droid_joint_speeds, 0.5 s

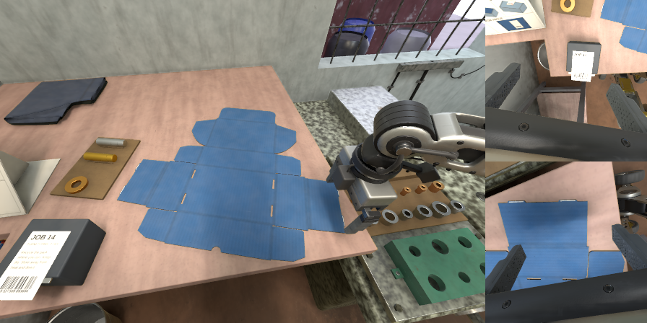R joints 70 61 -81 130 -105 88 -25, 340 -213 85, 5 1 -100, -100 -4 -5, 110. L joints 21 136 3 113 129 -93 6, 291 389 399, 11 17 -98, -18 -96 -19, 110. Torso joints 449. Base. Head 0 49. Camera 118 0 469, 66 0 -75, 0 -100 0

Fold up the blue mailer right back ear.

[0.00, 0.00, 0.00, 0.00, 0.00, 0.00, 0.00, 0.00, -0.20, 0.01, -0.15, 0.17, -0.96, 0.66, -0.94, 0.00, -0.001, 0.000, 0.000, 0.000, 0.00, 0.00]
